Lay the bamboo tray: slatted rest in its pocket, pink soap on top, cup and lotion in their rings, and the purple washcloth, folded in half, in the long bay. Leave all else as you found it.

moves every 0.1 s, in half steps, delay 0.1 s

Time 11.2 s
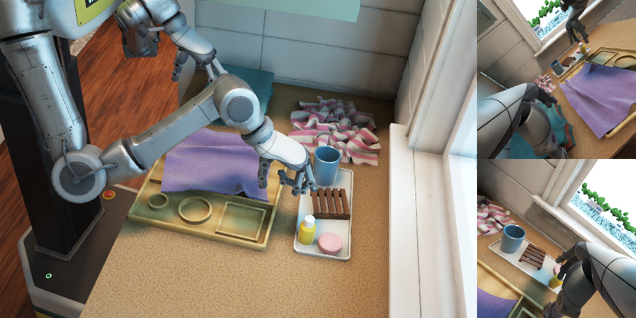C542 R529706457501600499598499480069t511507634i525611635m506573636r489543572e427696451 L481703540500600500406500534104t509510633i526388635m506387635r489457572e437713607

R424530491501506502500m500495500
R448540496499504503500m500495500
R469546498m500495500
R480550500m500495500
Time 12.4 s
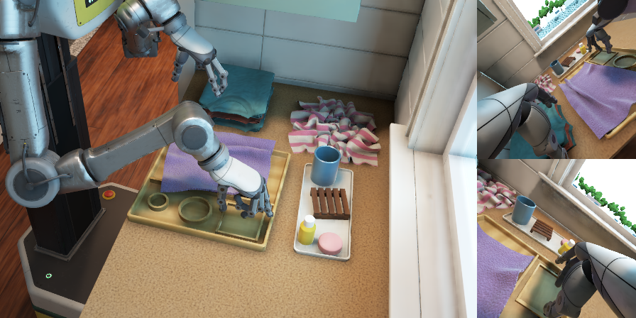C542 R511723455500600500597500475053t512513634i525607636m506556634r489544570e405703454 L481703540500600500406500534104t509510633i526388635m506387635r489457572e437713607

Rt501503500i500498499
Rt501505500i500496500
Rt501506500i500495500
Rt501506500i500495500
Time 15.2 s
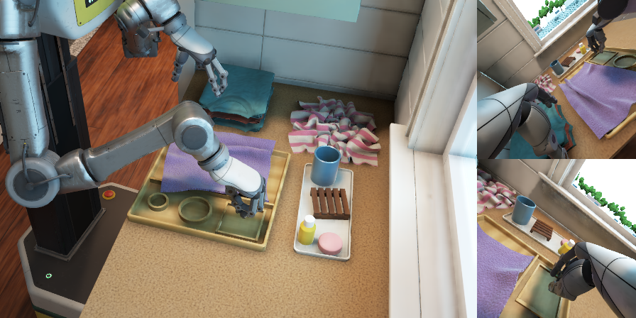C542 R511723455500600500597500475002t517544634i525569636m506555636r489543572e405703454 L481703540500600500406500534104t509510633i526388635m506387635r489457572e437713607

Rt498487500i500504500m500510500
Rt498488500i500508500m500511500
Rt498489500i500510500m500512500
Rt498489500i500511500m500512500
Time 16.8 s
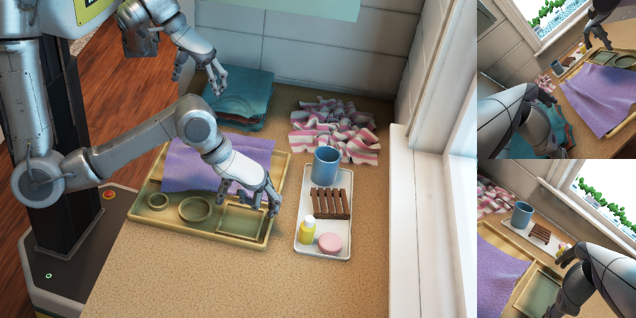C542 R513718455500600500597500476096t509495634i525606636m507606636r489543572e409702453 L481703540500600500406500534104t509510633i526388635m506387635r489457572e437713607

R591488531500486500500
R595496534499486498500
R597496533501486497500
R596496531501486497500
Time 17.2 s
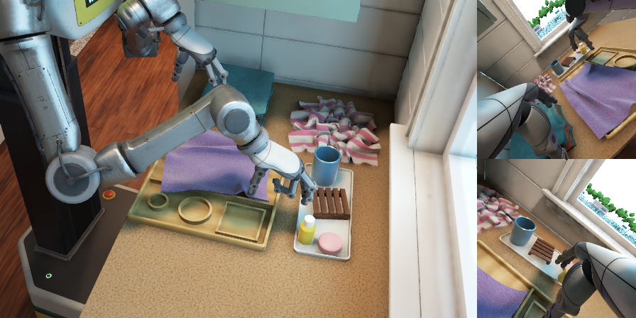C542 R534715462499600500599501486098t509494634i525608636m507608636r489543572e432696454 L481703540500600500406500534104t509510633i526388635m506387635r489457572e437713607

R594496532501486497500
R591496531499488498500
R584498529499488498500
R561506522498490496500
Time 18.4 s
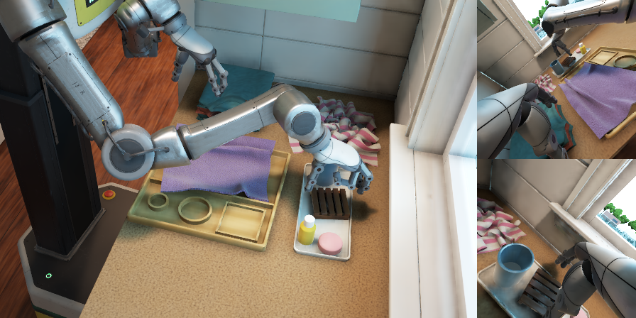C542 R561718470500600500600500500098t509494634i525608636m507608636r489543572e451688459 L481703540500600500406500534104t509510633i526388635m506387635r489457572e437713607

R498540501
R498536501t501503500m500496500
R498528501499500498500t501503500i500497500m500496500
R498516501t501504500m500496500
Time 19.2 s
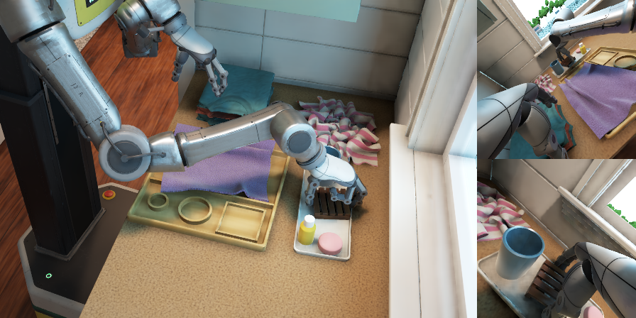C542 R561729470502600500600498500079t511503634i525599636m506598636r489543572e449690461 L481703540500600500406500534104t509510633i526388635m506387635r489457572e437713607

Rt500499500i500497500m501500500
hold
Ri500497500m500501500
hold
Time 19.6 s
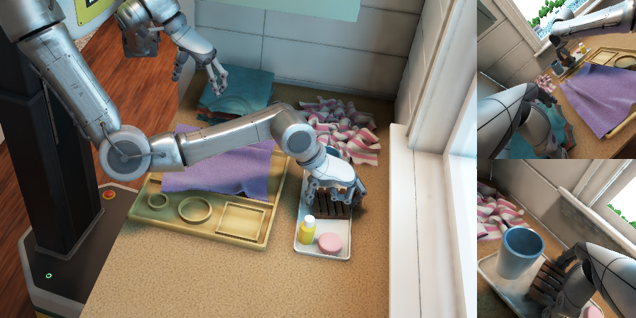C542 R561729469502600500600498500079t511502634i525596636m507598636r489543572e449690461 L481703540500600500406500534104t509510633i526388635m506387635r489457572e437713607

R498494501i500501500
R498474501t500506501i500499500m500497500r500500499
R491454499t500511500i500497500m500494499r500500497
R464448492500504500500t500515500i500494500m500492499
R434458483500510500500t500513499i500493500m500493499r500500497e453516472
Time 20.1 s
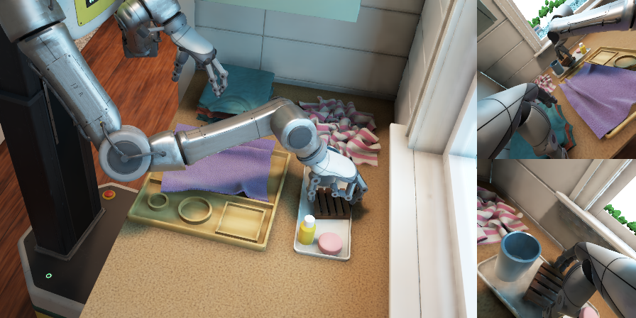C542 R561724469502600500600498500072t511507635i525595636m507595635r489544571e449690460 L481703540500600500406500534104t509510633i526388635m506387635r489457572e437713607

R414474476500512500500t500497500i500501500m500499501r500500502
R436490482501508502500t499496500i500500499m500498501
R471500493501504502500t500499500i500497500m500495501
R498500501i500496500m500495500
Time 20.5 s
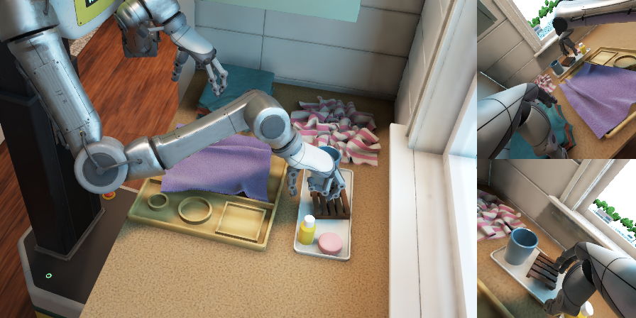C542 R547718465503600500600497493063t512512634i525592636m507590636r489543570e438694456 L481703540500600500406500534104t509510633i526388635m506387635r489457572e437713607

Rt501504500i500495500m500494500
Rt501504500i500495500m500494500
Rt501504500i500495500m500494500
Rt501504500i500495500m500494500
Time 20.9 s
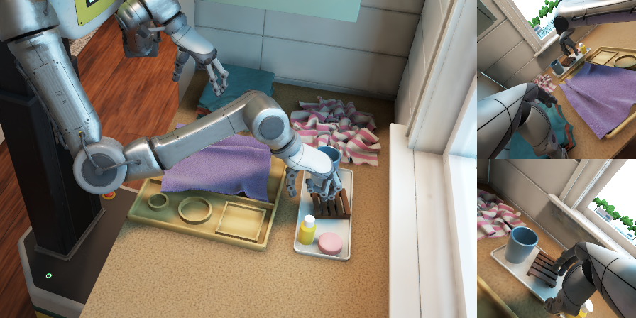C542 R547719465502600500600498492052t513516634i525586635m507582636r489544571e438694456 L481704540500600500406500534104t509510633i526388635m506387635r489457572e437713607

Rt501504500i500495500m500494500
Rt501504500i500495500m500494500
Rt501504500i500495500m500494500
Rt501504500i500495500m500494500
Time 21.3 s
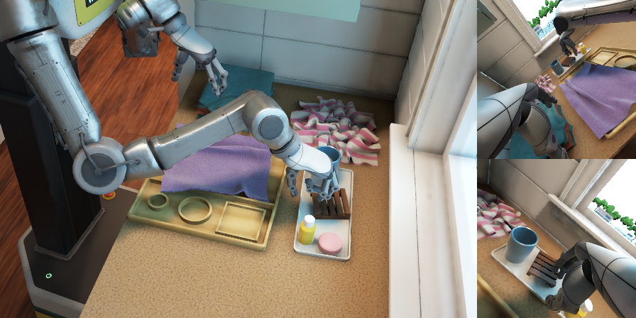C542 R547719465502600500600498493040t514521634i525579635m507574636r489544571e438694456 L481703540500600500406500534104t509510633i526388635m506387635r489457572e437713607

Rt501504500i500495500m500494500
Rt501505500i500495500m500494500
Rt501505500i500495500m500494500
Rt501505500i500495500m500494499
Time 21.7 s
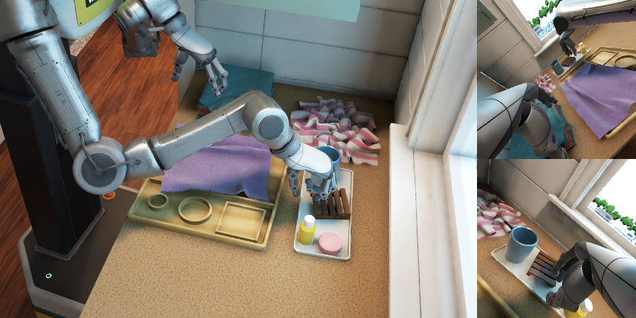C542 R547719465502600500600498493026t515527634i525572636m507566636r489544571e438694456 L481703540500600500406500534104t509510633i526388635m506387635r489457572e437713607

Rt501505500i500495500m500494499
Rt501504500i500495500m500494500
Rt501504500i500494500
Rt501505500i500494500m500495500
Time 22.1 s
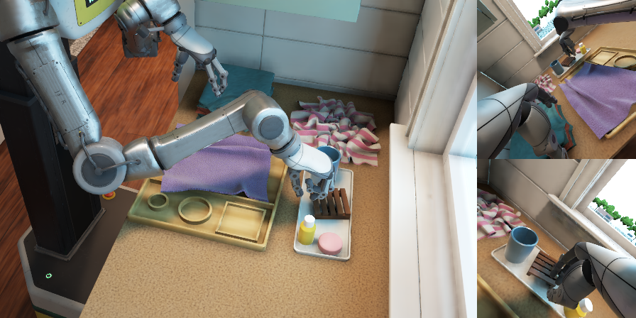C542 R547719465502600500600498493014t516532634i525566636m507559635r489544571e438694456 L481703540500600500406500534104t509510633i526388635m506387635r489457572e437713607

Rt501505500i500494500
Rt501505500i500494500
Rt501505500i500494500
Rt500501500i500503499m500508500
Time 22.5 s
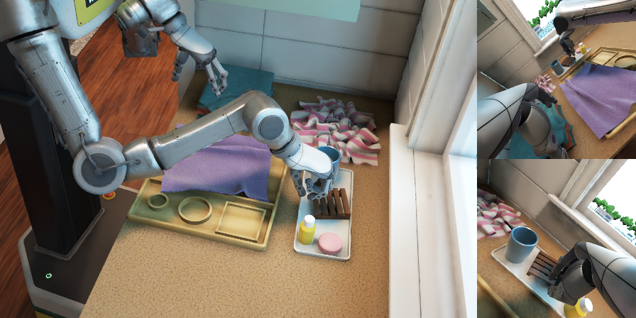C542 R547719465502600500600498493003t516537634i525560636m507555635r489544571e438694456 L481703540500600500406500534104t509510633i526388635m506387635r489457572e437713607

Rt499496500i500510501m500510500
Rt499491500i500513501m500510500
Rt498489500i500512500m500511500
Rt498489500i500512500m500512500
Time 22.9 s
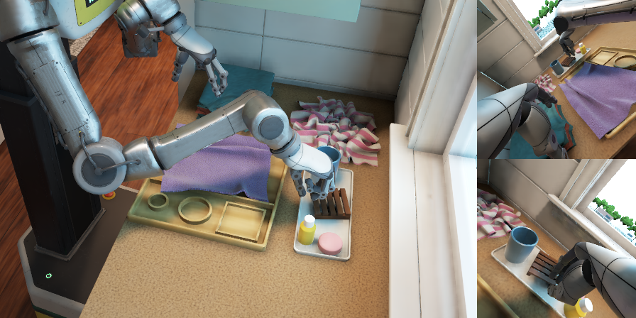C542 R547719465502600500600498493017t516534634i525568637m507565635r489544571e438694456 L481703540500600500406500534104t509510633i526388635m506387635r489457572e437713607

Rt498489500i500509499m500512500
Rt498489499i500511499m500513500
Rt498489499i500511499m500513500
Rt498489500i500512500m500512500
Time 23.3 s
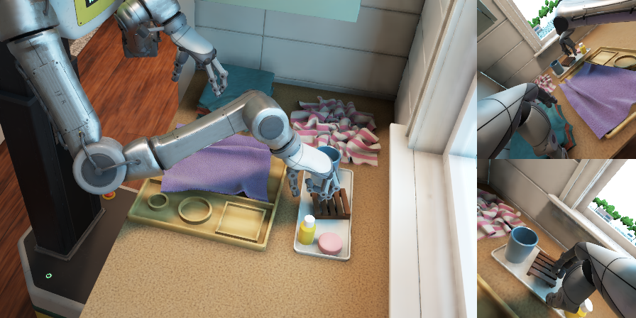C542 R547719465502600500600498493045t514520634i525581635m507581635r489544571e438694456 L481703540500600500406500534104t509510633i526388635m506387635r489457572e437713607

Rt498489500i500511500m500511500
Rt498489500i500511500m500511500
Rt498489500i500511500m500511500
Rt498489500i500509500m500511500
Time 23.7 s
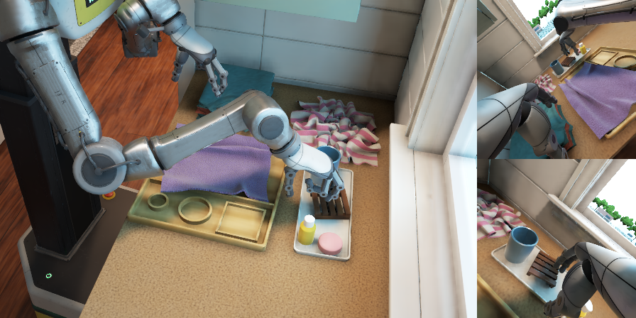C542 R547719465502600500600498493070t512508634i525594635m507594635r489544571e438694456 L481703540500600500406500534104t509510633i526388635m506387635r489457572e437713607

R501498502t500501500i500499500m500499500
R506498504t500501500i500499500m500499500
R510498504500498500500t500499500i500502500m500502500
R516500506500496500500t499492500i500508500m500508500
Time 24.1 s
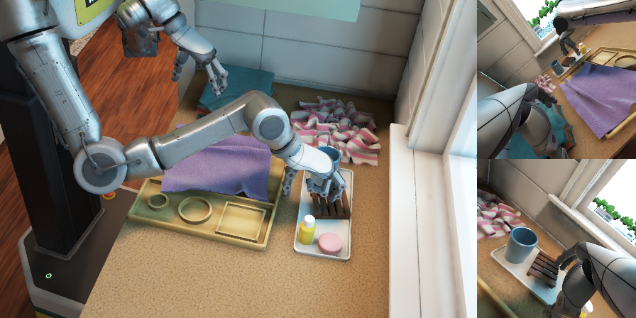C542 R548719465502600500600498493081t511502634i525600635m507599635r489544571e439693456 L481703540500600500406500534104t509510633i526388635m506387635r489457572e437713607

R518500507500496500500t499493500i500508500m500508500
R521500508499496498500
R525498509499494498500i500501500
R526498511500494500500
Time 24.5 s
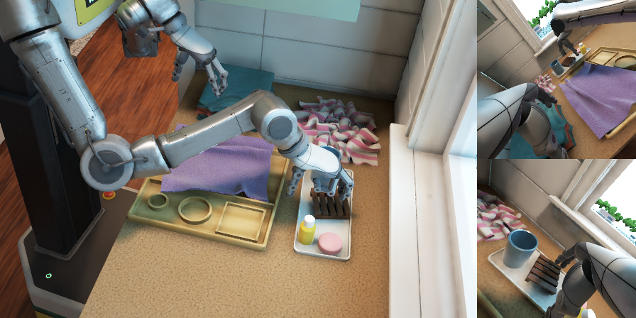C542 R552719466502600500600498495097t509495634i526608635m507608635r489544571e442692456 L481703540500600500406500534104t509510633i526388635m506387635r489457572e437713607

R526500511500494500500
R525500509
R521500508499496498500
R518498507499496498500
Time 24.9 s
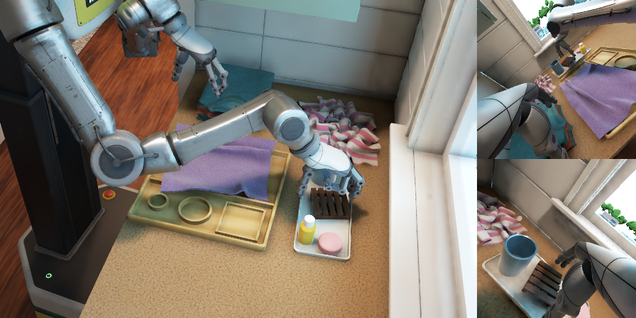C542 R558720468502600500600498499097t509494634i526608636m507608635r489544571e448689457 L481703540500600500406500534104t509510633i526388635m506387635r489457572e437713607

R513498505500496500500
R509498505
R506498504
hold
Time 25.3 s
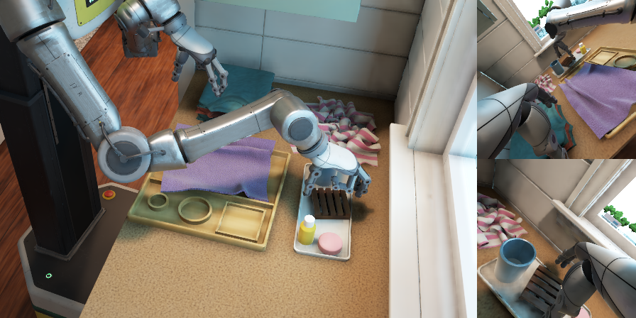C542 R561720469502600500600498502097t509494634i526608636m507608635r489544571e450688458 L481703540500600500406500534104t509510633i526388635m506387635r489457572e437713607

hold
hold
R496510502499498498500t500502500i500498500m500497500
R496522502t501504500i500495500m500495500
R494530502m500495500
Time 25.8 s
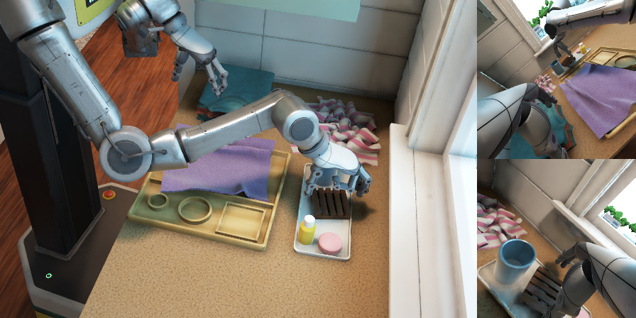C542 R561721469502600500600498503095t510496634i526607636m507607635r489544571e449688458 L481703540500600500406500534104t509510633i526388635m506387635r489457572e437713607

R494530502502500499500t500501500i500499500m500499500
R495530504t500507501i500497501m500496500r500500499
R494524502t500502500i500498500m500498500r500500501
R493514503i500499500m500499500r500499500
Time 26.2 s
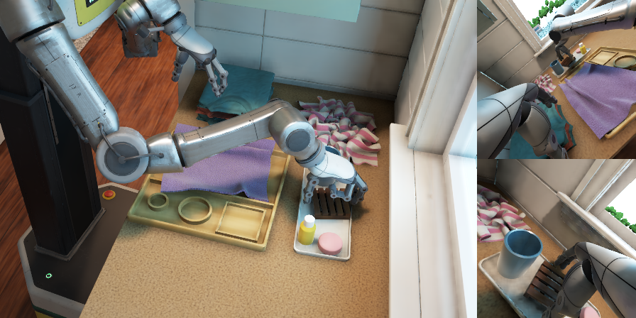C542 R560727469502600500600498503088t510499634i526603636m507603635r489544571e448690459 L481703540500600500406500534104t509510633i526388635m506387635r489457572e437713607

R490506502t500505500i500498500m500497500r500500498
R492502501t500500499i500500499m500499500r500500499
Rt500503500i500499500m500497500
R498500501t500497500i500501500m500501500r500500502
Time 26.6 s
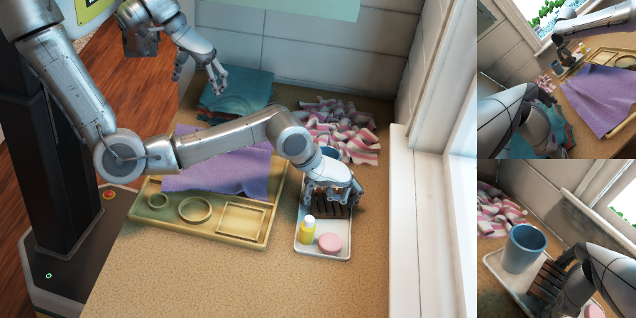C542 R559729469503600500600497503081t511503634i525600635m507600635r489543570e446691460 L481703540500600500406500534104t509510633i526388635m506387635r489457572e437713607

Rt500501500i500498500m500498500r500500501
Rt501504500i500496500m500495500
Rt501503500
Rt500499500i500496500m501500500
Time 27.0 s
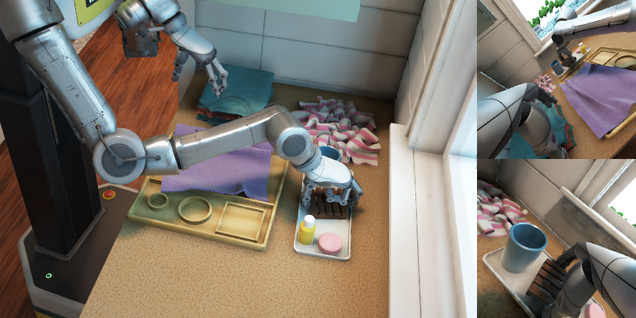C542 R559730469503600500600497503078t511504634i525598636m507598635r489543571e446691460 L481703540500600500406500534104t509510633i526388635m506387635r489457572e437713607

Rt500503500i500499500m500499500
Rt500510500i500498500m500496499r500500498
Rt501516500i500495500m499493499r500500497
Rt501515500i500494500r500500497
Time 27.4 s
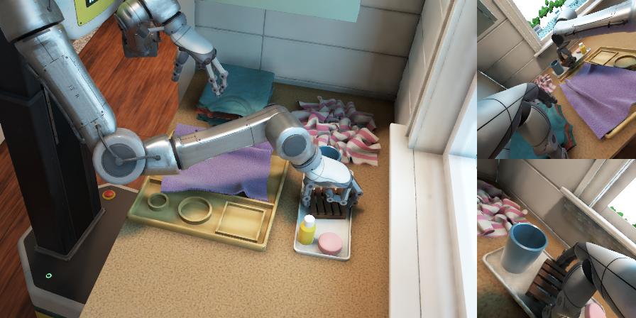C542 R559730469503600500600497503077t511504634i526598635m507597635r489543571e446691460 L481703540500600500406500534104t509510633i526388635m506387635r489457572e437713607

Rt501516500i499492501m500491500r500500497
Rt501515500r500500497
Rt500515500r500500497
Rt500515500i500492500r500501497
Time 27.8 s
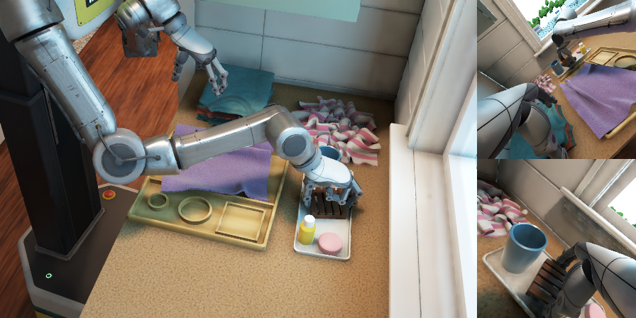C542 R559730469503600500600497503075t511506634i525597636m507597635r489543567e446691460 L481703540500600500406500534104t509510633i526388635m506387635r489457572e437713607

Rt500516500r500501497
Rt500516500r500501497
Rt500516500i499493500r500501497
Rt500516500
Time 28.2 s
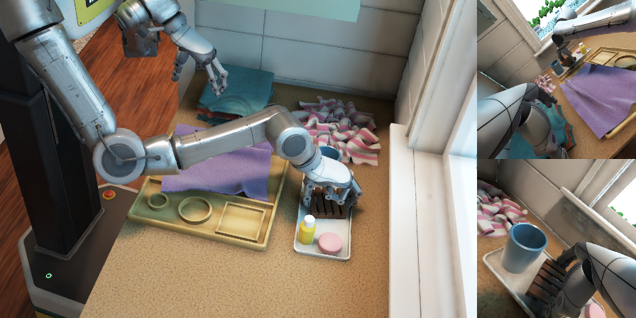C542 R559730469503600500600497503075t511505634i526596636m507596636r489545562e446691460 L481703540500600500406500534104t509510633i526388635m506387635r489457572e437713607

Rt500516499r500501499
Rt500516499r500502499
Rt500516499
R498494501t500516500
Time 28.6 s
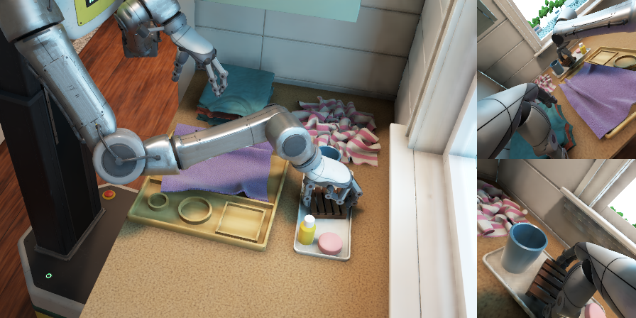C542 R559730469503600500600497503075t511505634i526597636m507597636r489546560e446691460 L481703540500600500406500534104t509510633i526388635m506387635r489457572e437713607

R498474501t500516500
R494452501t500516500
R473440494500504500500t500516500
R445446484498508501500t500516500
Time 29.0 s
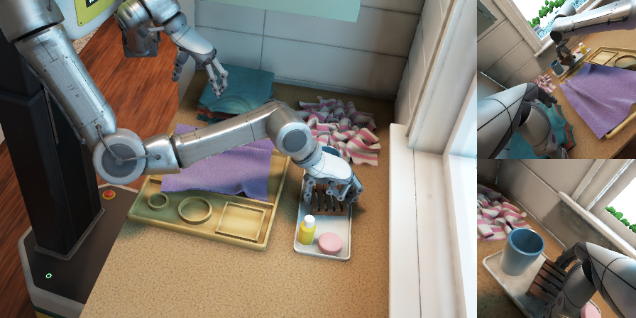C542 R558724469503600500600497502075t511505634i526597636m507596636r489547560e446691458 L481703540500600500406500534104t509510633i526388635m506387635r489457572e437713607

R417466474498514501500t500516500
R399486471501516502500t500516500
R390498466501518502500t500516500
R390500466501518502500t500516500
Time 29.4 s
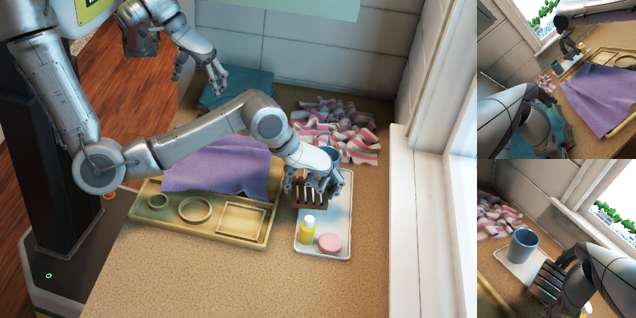C542 R541718464503600500600497493075t511505634i526597636m507596636r489547560e430697454 L481703540500600500406500534104t509510633i526388635m506387635r489457572e437713607

R390502466499518503500t500516500
R393502468499518503500t500516500
R405506471499516503500t500516500
R421512477500512504500t500516500
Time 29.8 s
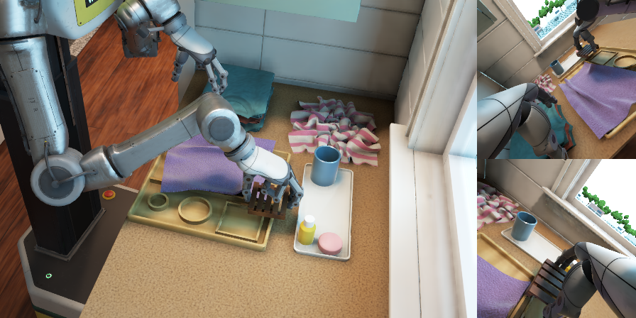C542 R522718458503600499598497481075t511505634i526597636m507596636r489547560e415701453 L481703540500600500406500534104t509510633i526388635m506387635r489457572e437713607

R451524486502508504500t500516499
R478532494501504502500t500516499
R494524501t500516500
Rt500516500
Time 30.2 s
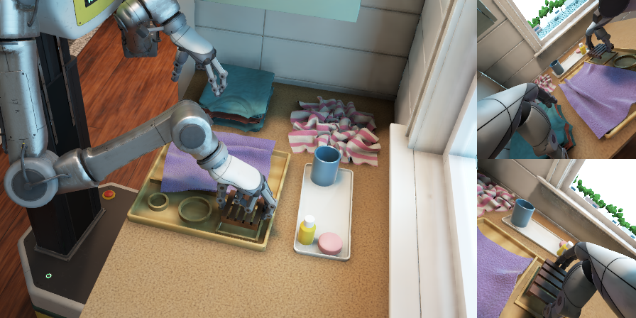C542 R511723455502600500597498475075t511505634i526597636m507597636r489547560e403703455 L481703540500600500406500534104t509510633i526388635m506387635r489457572e437713607

Rt500516500
Rt500516500
Rt500516500
Rt500516500
R499500503t500516500
R496504502499498498500t500516500
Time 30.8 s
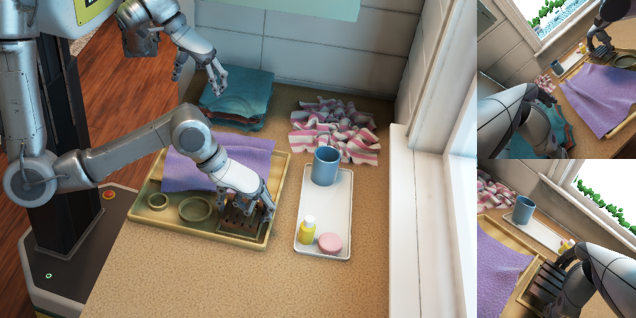C542 R511724455502600500597498475075t511505634i526597636m507596636r489547560e403703455 L481703540500600500406500534104t509510633i526388635m506387635r489457572e437713607

R494506502t500516500
R493508503498498496500t500516499
R494510502t500516499
R496512502t500516500
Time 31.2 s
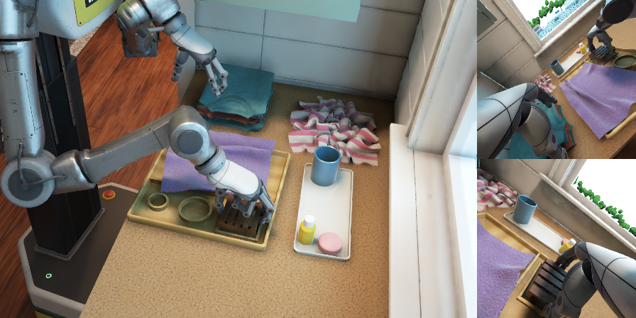C542 R510726455503600499597496476075t511505634i526597636m507597636r489547560e401704455 L481703540500600500406500534104t509510633i526388635m506387635r489457572e437713607

R499510503t500516500
R501510502t500516500
R501510502t500516500
R499510503t500516500
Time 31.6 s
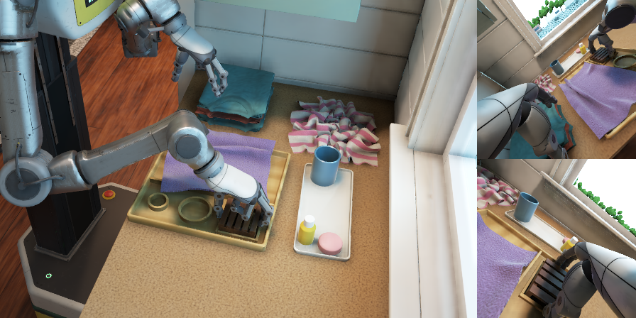C542 R510728455504600499597496476075t511505634i526597636m507596636r489547560e400704456 L481703540500600500406500534104t509510633i526388635m506387635r489457572e437713607

R497506503t499516500
R499496503t499516500m500492499
Rt499516500
R498498501t499516500
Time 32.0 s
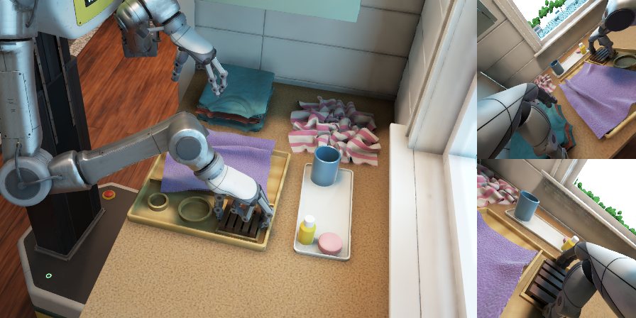C542 R510728455503600499597496476075t511505634i525597636m507596635r489547560e400704456 L481703540500600500406500534104t509510633i526388635m506387635r489457572e437713607

Rt499516499
Rt499516499
Rt499516499
Rt500509500i500496500m500495499
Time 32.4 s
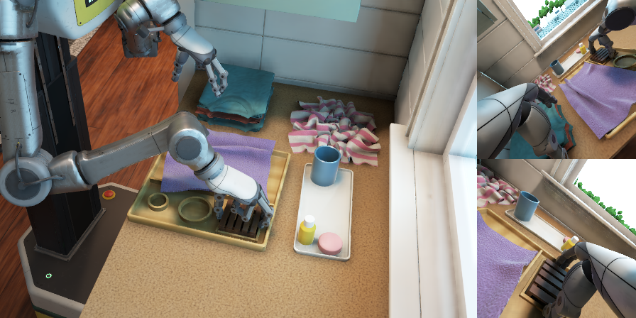C542 R510729455504600499597496476075t511505634i525597636m507596635r489547560e400704456 L481703540500600500406500534104t509510633i526388635m506387635r489457572e437713607

Rt500501500i500499500m500499500
Rt500499500i500501500m500501500
hold
Rt500500501i500501500m500501500
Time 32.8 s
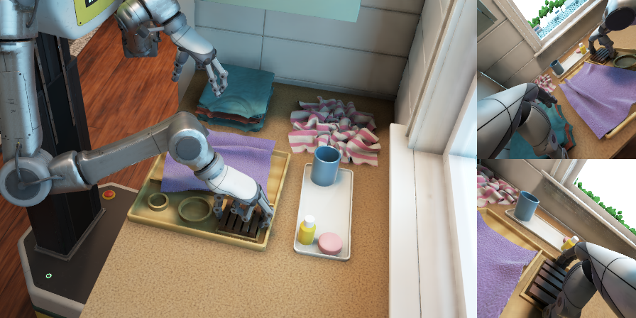C542 R510729455504600499597496476078t511503633i526598635m507598635r489547560e400704456 L481703540500600500406500534104t509510633i526388635m506387635r489457572e437713607

Rt500499500i500501500m500501500
Rt499496500i500504500m500504500
hold
Ri500502500
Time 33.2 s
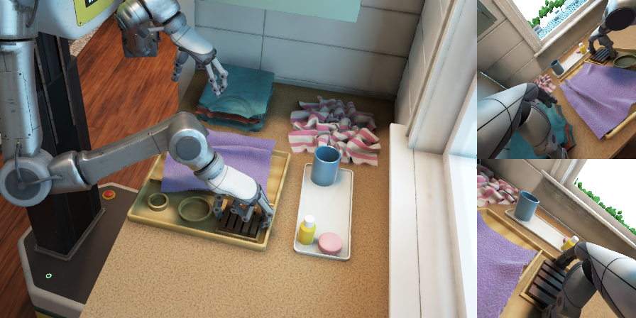C542 R510729455504600499597496476083t510501634i526601636m507600635r489547560e400704456 L481703540500600500406500534104t509510633i526388635m506387635r489457572e437713607

Rr500498504
R499488503t500501500r500499505
R499466503t500501500r500499506
R505448502500498500500t501504500i500497500m499497500r500498508
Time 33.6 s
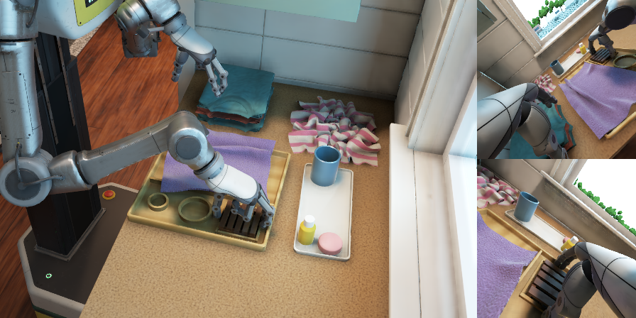C542 R510727455504600499597496476086t510499634i526602636m507602635r489546564e400704456 L481703540500600500406500534104t509510633i526388635m506387635r489457572e437713607

R518440501500492500500t501505500i500495500m499495500
R529450501501482502500t501505500m500495500
R537466500500472500500t501505500i500495500m500495500
R542484497500464500500t500502500i500499500m500499500
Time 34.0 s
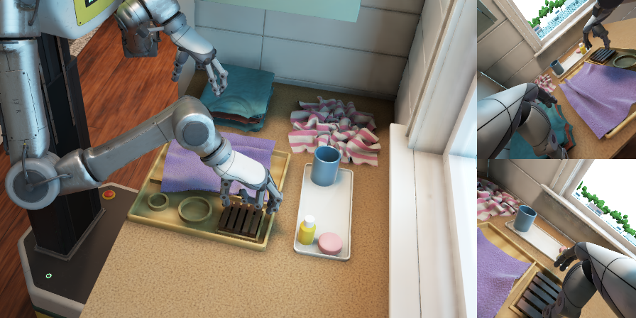C542 R515717454503600499599497488075t511505634i526596635m507596635r489544571e408700449 L481703540500600500406500534104t509510633i526388635m506387635r489457572e437713607

R548492499500462500500t500507500i500497500m500497500r500500499
R549496499501462502500t500502500r500499500
R551498498500462500500t500505500m500497500r500500499
R551498498500462500500t500499500m500499500r500500501
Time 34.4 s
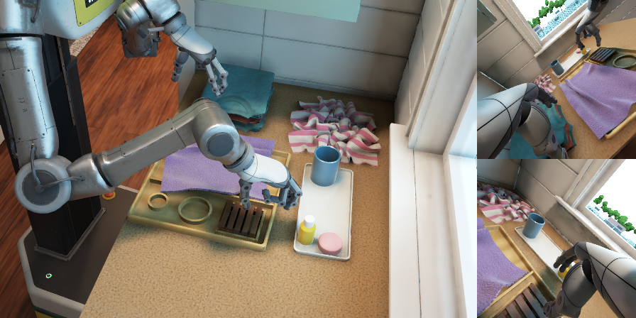C542 R524716454502600500599498512068t512510634i526594635m507594635r489543571e415694442 L481703540500600500406500534104t509510633i526388635m506387635r489457572e437713607

R550498494500462500500
R549498492500462500500
R547496489500462500500
R547496487500462500500
